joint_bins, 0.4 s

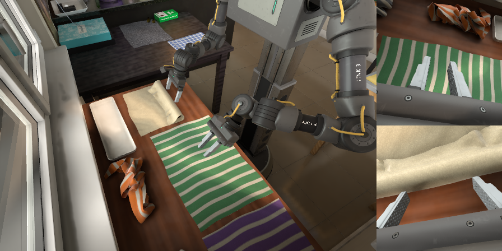R joints -5 12 -21 111 -4 -84 32, 417 -209 849, 34 -3 -94, -7 -100 0, 110. L joints 23 46 -48 120 -27 -66 85, 522 260 978, 71 -4 -71, -5 -100 0, 31. Torso joints 901. Camera 783 602 1606, -32 -57 -76, -86 51 -1

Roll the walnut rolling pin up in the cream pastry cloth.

128 120 138 123 124 130 120 255 128 128 128 128 128 128 128 71 128
